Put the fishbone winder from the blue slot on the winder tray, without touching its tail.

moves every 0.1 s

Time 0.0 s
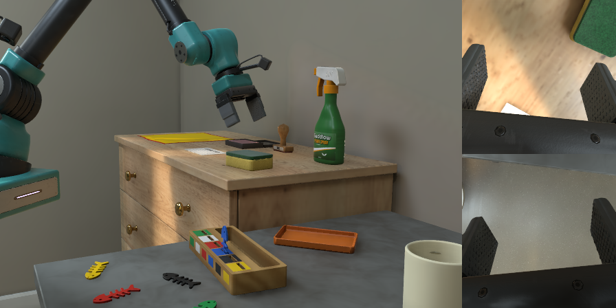C508 R420511396544590501565469430094 L510515535538590478436508423094

hold
L499500495500499500500
L497500487500496500500
L495501478499494500500
L494502472499493499500
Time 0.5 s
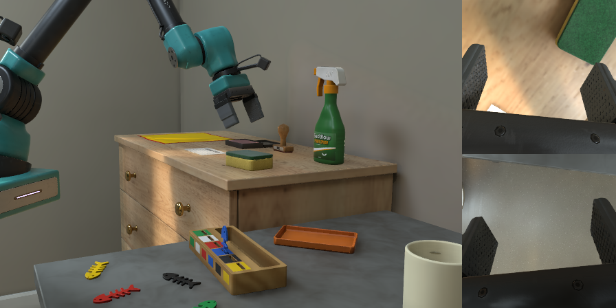C508 R420511395544590501565469430094 L508516528539590480442508419094

L494501469499492499500
L493501465498490499500
L492502462497489498500
L492502460497489497500
L492502455497488497500
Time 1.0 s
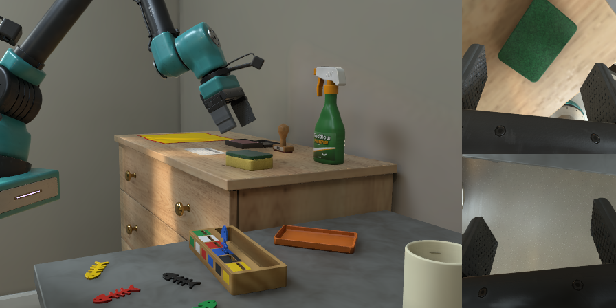C508 R420511396544590501565469430094 L505516510545588485457507410094

L491503453497487496494
L491503452498487495500
L491503452498487495489
L492503452497487495500
L492503453497487495493
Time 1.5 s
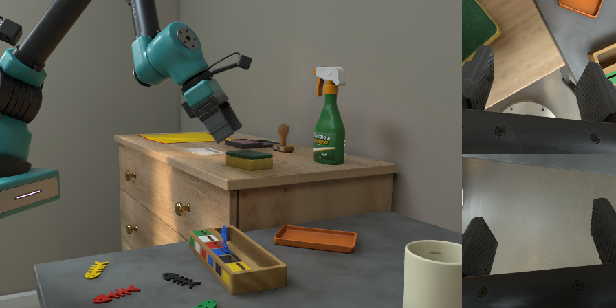C508 R420511396544590501565469430094 L499518481556583495484505401077

L492504453498487495500
L491505452499487495493
L491505453499487496500
L492505452499487496493
L493507452499487496500
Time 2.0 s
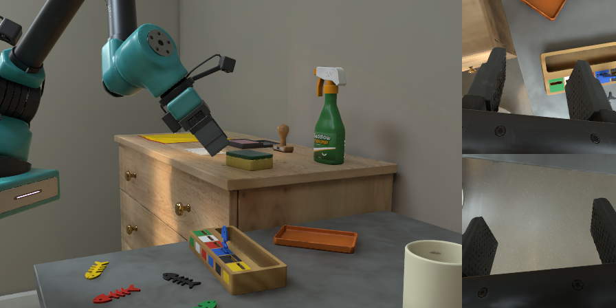C508 R420511395544590501565469430094 L494521454562578508509502400060

L493508454499488497493
L493509454499487498500
L493511453499487499497
L494513454499487499500
L497516457500490499500
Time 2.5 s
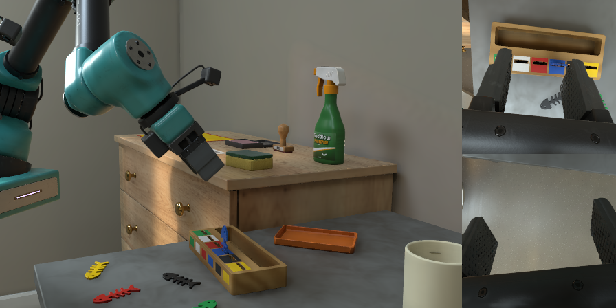C508 R420511396544590501565469430094 L491527429560577521533500406050

L500521462500495500500
L504521473
L506520485
L506513496
L503506499
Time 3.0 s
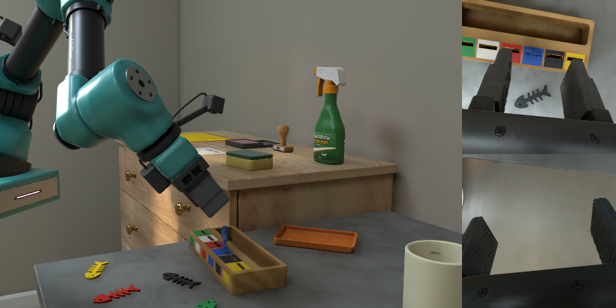C508 R420511396544590501565469430094 L493537419560577523536500407050

hold
hold
hold
L503505502500500500497
L505511504500500500496
L508516505500499500497
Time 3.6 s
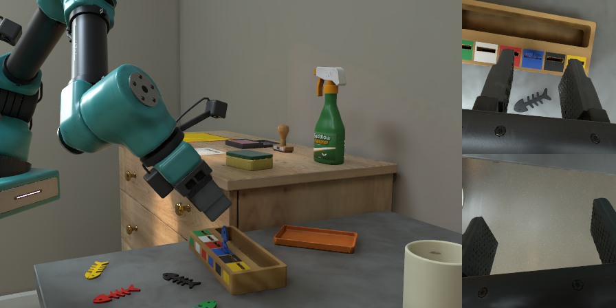C508 R420511396544590501565469430094 L494539420560577523536500407046

L509519506
L511521506500500500497
L511518506
L509514504500500500497
L506509503
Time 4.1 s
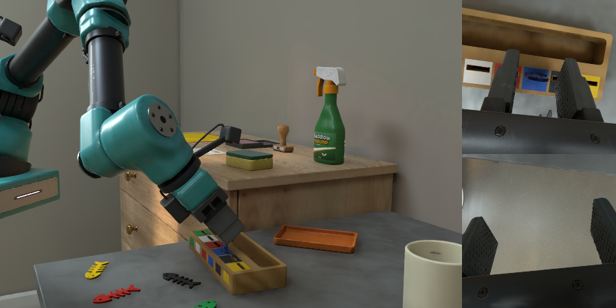C508 R420511396544590501565469430094 L499548423560577523536500407038

L503505501500500500497
L501501500
hold
L500499500500500500497
hold
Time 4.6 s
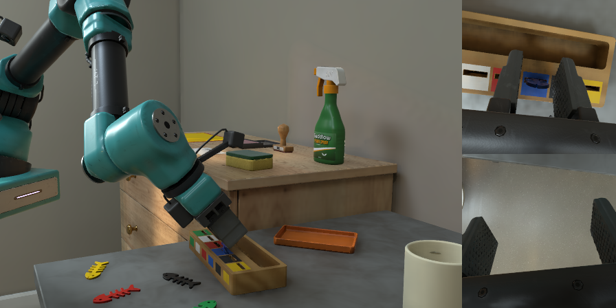C508 R420511396544590501565469430094 L500550423560577524536500407032

L500500500500500500497
hold
L500500500500500500497
hold
L500500500500500500497
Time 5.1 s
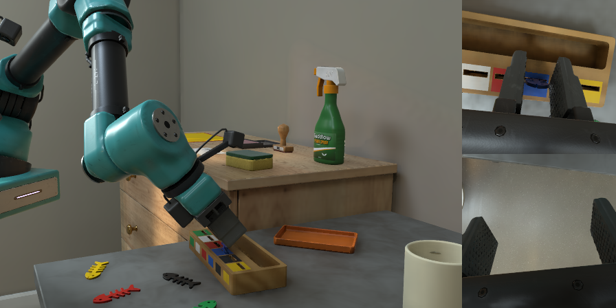C508 R420511396544590501565469430094 L500550423560577524536500407026

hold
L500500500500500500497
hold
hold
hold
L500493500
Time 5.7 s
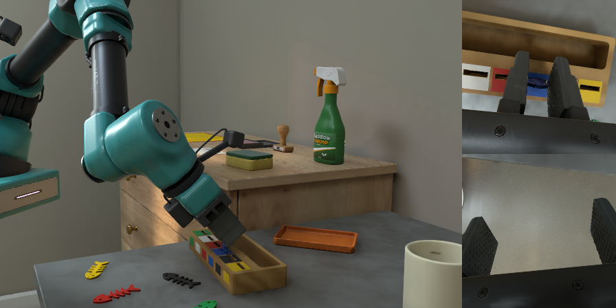C508 R420511396544590501565469430094 L500550423560577524536500407021

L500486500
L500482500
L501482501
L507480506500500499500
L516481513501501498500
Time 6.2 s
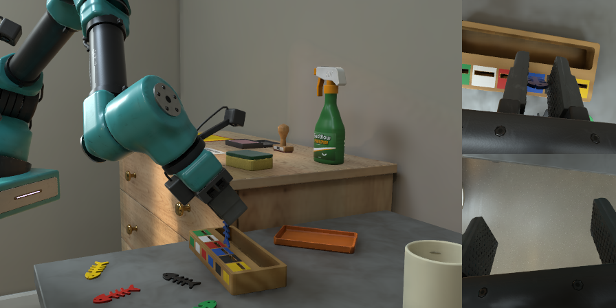C508 R420511395544590501565469430094 L501540424560576523536500407021

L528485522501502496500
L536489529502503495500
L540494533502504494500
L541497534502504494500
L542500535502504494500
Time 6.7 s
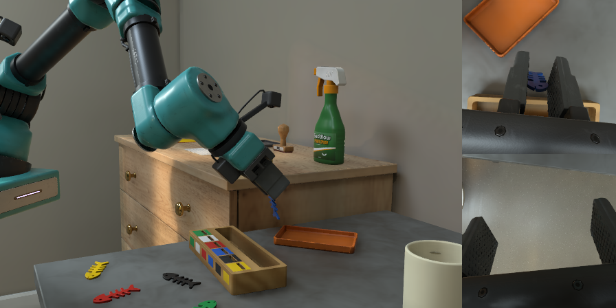C508 R420511396544590501565469430094 L521535440568570522531500405021

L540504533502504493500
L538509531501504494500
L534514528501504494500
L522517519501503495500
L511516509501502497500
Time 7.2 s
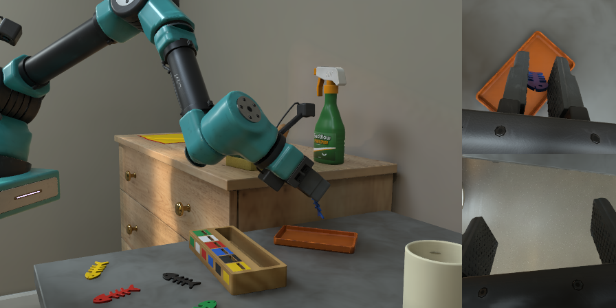C508 R420511396544590501565469430094 L539540455577561519524500403021

L505509503
hold
hold
L503504502500500500496
L507508504500500500509
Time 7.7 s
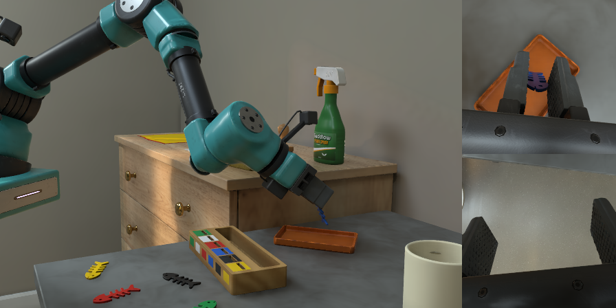C508 R420511396544590501565469430094 L541543456578560519524500403021

L509512504
L509513504
L507514504
L504511502
L498508500499500502500
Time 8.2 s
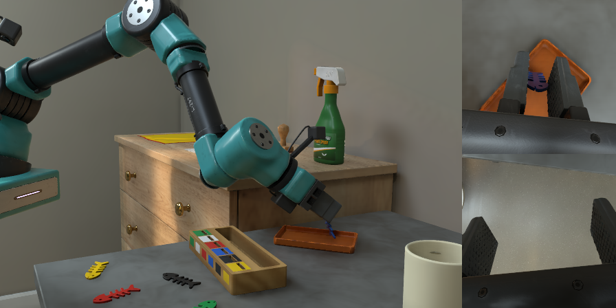C508 R420511396544590501565469430094 L545550458578560519524500403021

L492506498499500504500
L489509497499500505509
L489512497498500506500
L491514498498500507500
L493513498499500507500
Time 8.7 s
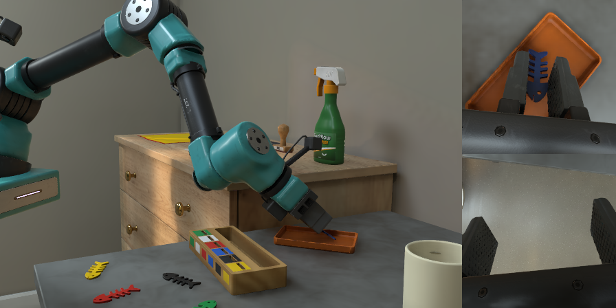C508 R420511396544590501565469430094 L540556457571568517524500403022

L495511499499500505500
L497508499499500503500
L499504500
hold
hold
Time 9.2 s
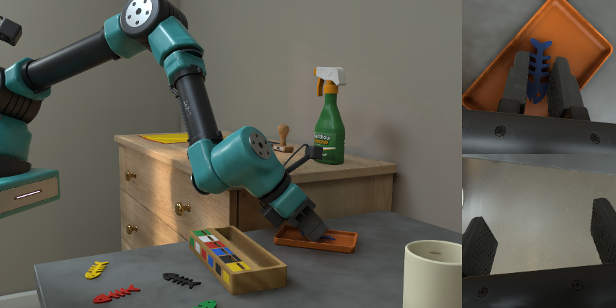C508 R420511396544590501565469430094 L539559456568572516524500403022

L500500500500500500510
L500500500500500500508
hold
hold
L499496500
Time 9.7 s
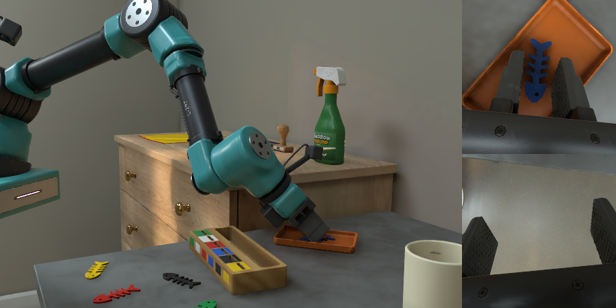C508 R420511396544590501565469430094 L539559456568572516524500403030

L498488500
L494477499500500500540
L489466497500500500540
L484461495500500500540
L480462495500500500540
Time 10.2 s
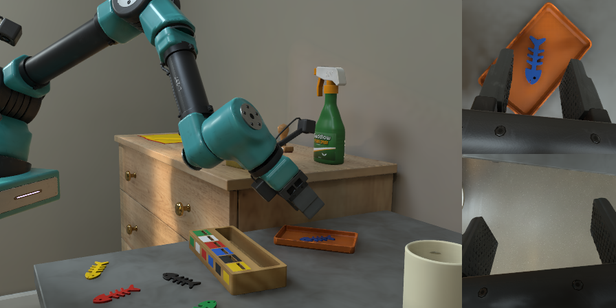C508 R420511396544590501565469430094 L534545455568572516523500403052

L480468496500500500540
L484476496500500500533
L490487497
L496494499
hold
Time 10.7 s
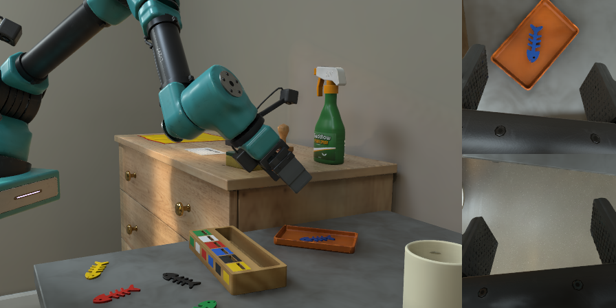C508 R420511396544590501565469430094 L527534453568572516523500403094

hold
hold
hold
hold
hold
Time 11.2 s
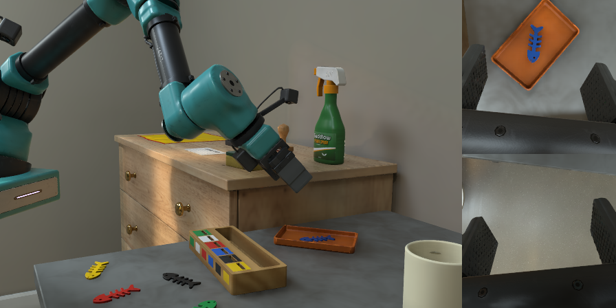C508 R420511396544590501565469430094 L527534454568572516523500403094

hold
hold
hold
hold
hold
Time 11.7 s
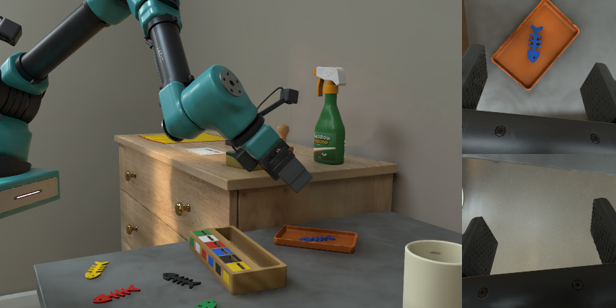C508 R420511396544590501565469430094 L527534454568572516523500403094

done
